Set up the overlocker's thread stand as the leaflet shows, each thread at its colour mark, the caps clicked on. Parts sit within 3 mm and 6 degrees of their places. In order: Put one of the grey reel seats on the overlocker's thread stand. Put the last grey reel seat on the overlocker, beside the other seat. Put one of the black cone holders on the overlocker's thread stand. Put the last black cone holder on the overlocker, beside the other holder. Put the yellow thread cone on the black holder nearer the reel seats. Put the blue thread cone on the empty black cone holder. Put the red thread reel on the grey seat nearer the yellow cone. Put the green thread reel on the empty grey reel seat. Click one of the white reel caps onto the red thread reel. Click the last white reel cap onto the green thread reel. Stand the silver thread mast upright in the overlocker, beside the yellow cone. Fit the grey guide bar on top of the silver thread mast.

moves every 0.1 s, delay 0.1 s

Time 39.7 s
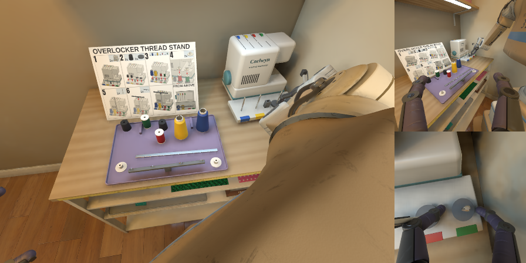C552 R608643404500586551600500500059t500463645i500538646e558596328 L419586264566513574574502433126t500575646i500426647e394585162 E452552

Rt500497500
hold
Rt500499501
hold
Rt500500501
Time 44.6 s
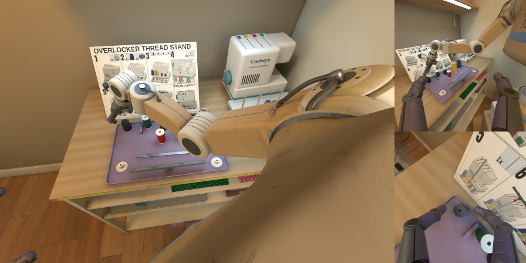C552 R424634371460587530560500580054t500465645i500536646e503591314 L420586264566513574575502433126t500575646i500426647e396585161 E452552

hold
hold
hold
R503499501
hold
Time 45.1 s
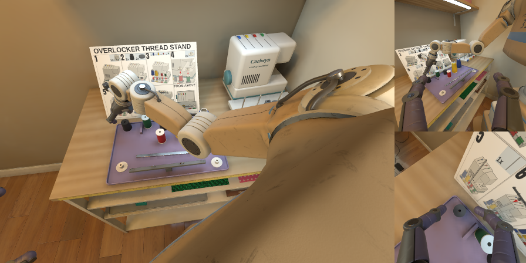C552 R424634371460587530560500580054t500465645i500536646e503591314 L420586264566513574574502433126t500575646i500426647e396585161 E452552

R503498501
hold
hold
hold
R502509498
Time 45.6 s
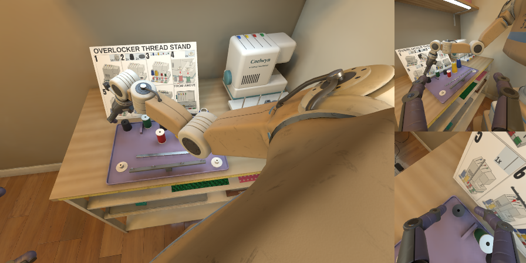C552 R424634372460587530560500580054t500465645i500536646e503591314 L420586264566513574574502433126t500575646i500426647e396585161 E452552

R502518497
R502520497
R501518498
R501514499
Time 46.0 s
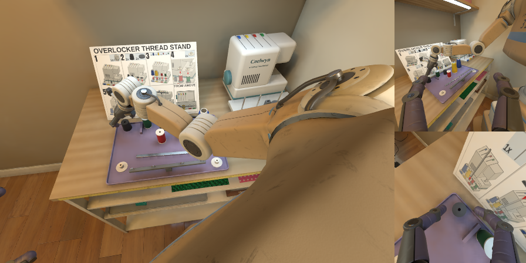C552 R425640371460587530560500580054t500465645i500536646e504592313 L420586264566513574574502433126t500575646i500426647e396585161 E452552

R502510499
R502504499
hold
hold
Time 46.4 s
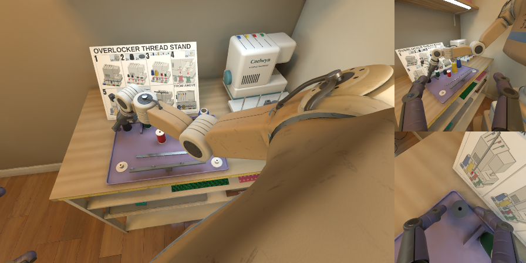C552 R425645371460587530560500580054t500465645i500536646e504592313 L420586264566513574574502433126t500575646i500426647e396585161 E452552

Rt500504500i500495500
hold
Rt500504500i500495500
Rt500504500i500495500
Rt500504500i500495500
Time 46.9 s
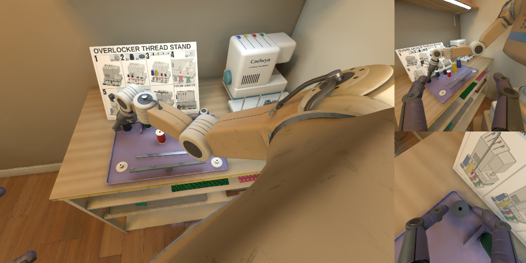C552 R425645371460587530560500580045t500469646i500531646e504592313 L420586264566513574574502433126t500575646i500426647e396585161 E452552

Rt500504500i500495500
Rt500504500i500496500
Rt500504500i500496500
Rt500504500i500496500
Rt500504500i500496500
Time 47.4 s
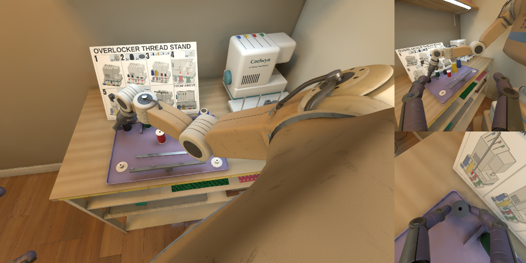C552 R425645371460587530560500580033t500475646i500525646e504592313 L420586264566513574574502433126t500575646i500426647e396585161 E452552

Rt500504500i500496500
Rt500504499i500492498
Rt500510497i500483494
Rt500515494i500476490
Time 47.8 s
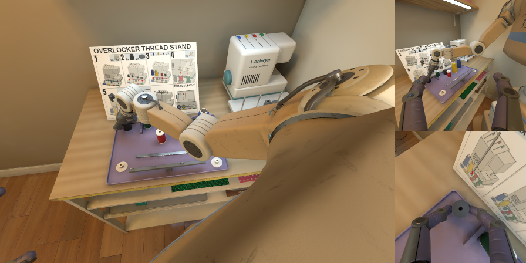C552 R425645371460587530560500580028t500477646i500522647e504592313 L420586264566513574574502433126t500575646i500426647e396585161 E452552

hold
Rt500516494i500476491
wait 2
R501497500 L502497500
R501491500e495489499 L502491500e500493503
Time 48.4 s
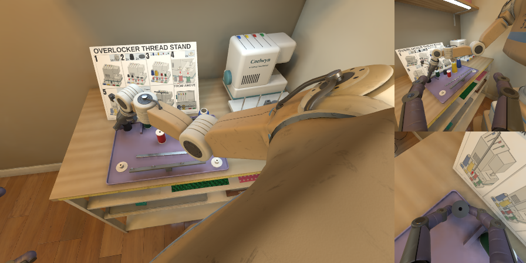C552 R425645371460587530560500580026t500478645i500521646e504592313 L420586264566513574574502433126t500575646i500426647e396585161 E452552

R502484500e493480496 L502484500e500485503
R502477500e493474496 L502478500e500479503
R502473499e493473496 L502473500e499477503
R501470499e493473496 L501470500e498477504
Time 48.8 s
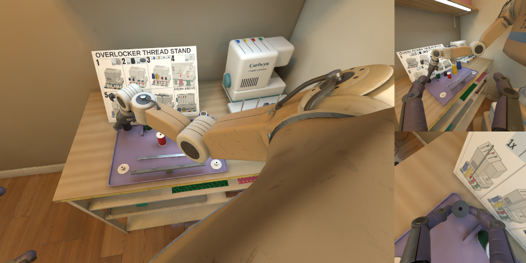C552 R424645371460587530560500580026t500478645i500521646e502592312 L420586264566513574574502433126t500575646i500426647e396586162 E452552

R502473500e494474498 L501473500e499478503
R502477500e494474499 L502477500e500479502
R502479500e495474499 L502479500e500480502
R502477500e495473499 L502477500e500478502
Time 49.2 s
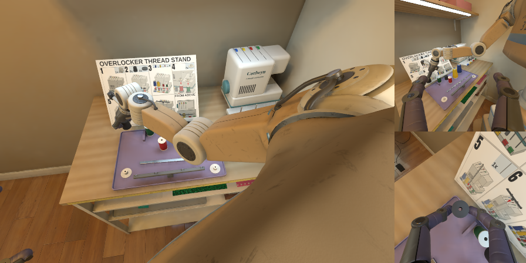C552 R424644371460587530560500580026t500478645i500521646e500591310 L419585265566513574575502433126t500575646i500426647e396585162 E452552

R502477499e495473499 L502477499e499478502
R501477499e494473499 L502477499e499478502
R502479500e493473499 L502479500e500480503
R502484500e494473500 L502484500e501481503
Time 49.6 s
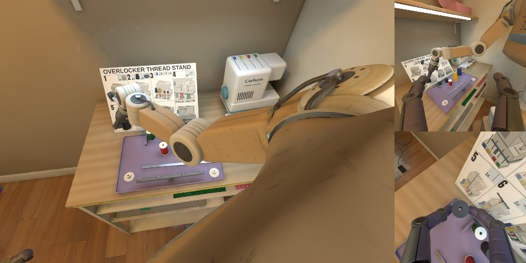C552 R424644371460587530560500580026t500478645i500521646e498590309 L419585265566513574574502433126t500575646i500426647e396586163 E452552

R502491499500500499500e494481500 L502491500e500488502
Re495491500 Le499496502
R502499500500500500500
R502497500
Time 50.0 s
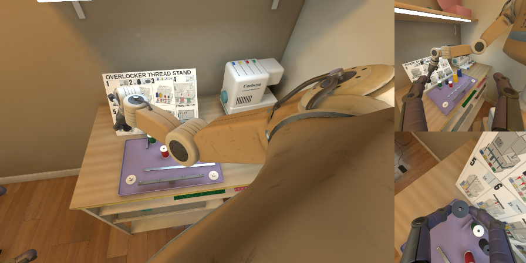C552 R424646371460587530560500580026t500478645i500521646e496589308 L419587265566513574574502433126t500575646i500426647e396586163 E452552

hold
hold
R512500503500501500500
R525503509500502500500
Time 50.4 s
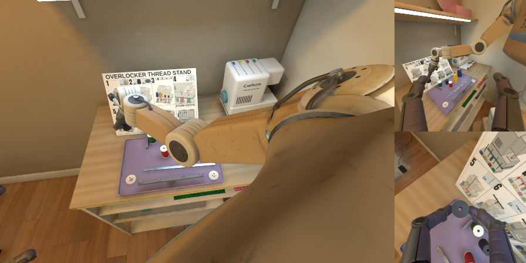C552 R424645371460587530560500580026t500478645i500521646e496589307 L419586265566513574574502433126t500575646i500426647e396586163 E452552

R539506514500504500500
R548506517500505500500
R551504518500505500500
R553502519500505501500
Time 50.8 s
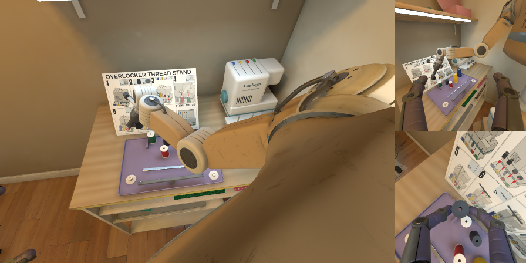C552 R438648377462587532564500577026t500478645i500521646e504596306 L419586265566513574574502433126t500575646i500426647e396586163 E452552

R553500517500505501500
R552499514500506500500
R553500511500507500500
R553500509500507500500
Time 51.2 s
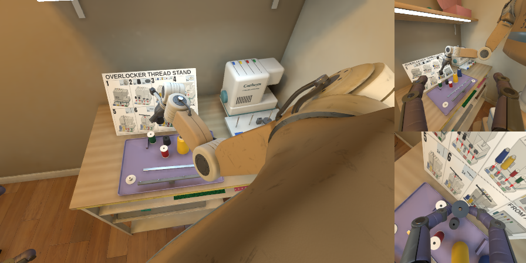C552 R461649384463586535570501572026t500478645i500521646e513603303 L419586265566513574574502433126t500575646i500426647e396586163 E452552

R555499508499508500500
R555498507499509500500
R553497506500509500500
R553495505500510500500
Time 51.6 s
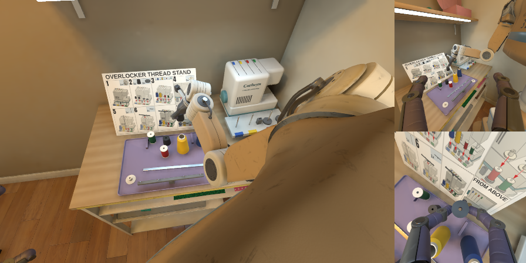C552 R484649388467586538577502563026t500478645i500521646e519606300 L419586265566513574574502433126t500575646i500426647e396586163 E452552

R554492504500511500500
R555490503501512499500
R554491503501512499500
R555493502501513500500
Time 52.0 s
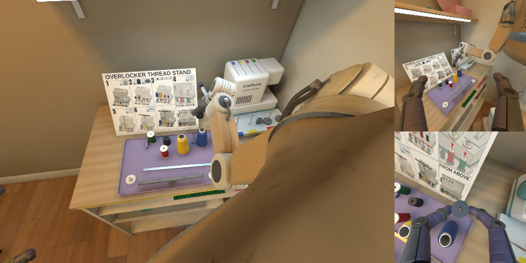C552 R506646390473586543586502551026t500478645i500521646e523609298 L419586265566513574574502433126t500575646i500426647e396586163 E452552

R555495502500513500500
R555498501500512499500
R553502501500512499500
R553505500499512499500
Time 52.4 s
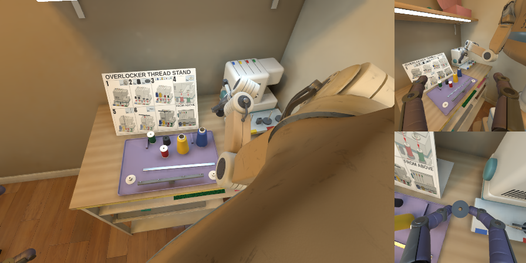C552 R530644391481586548594501534026t500478645i500521646e525609299 L419586265566513574574502433126t500575646i500426647e395586163 E452552

R545505500499510499500
R535504499499508499500
R522502499
R509500499500502499500
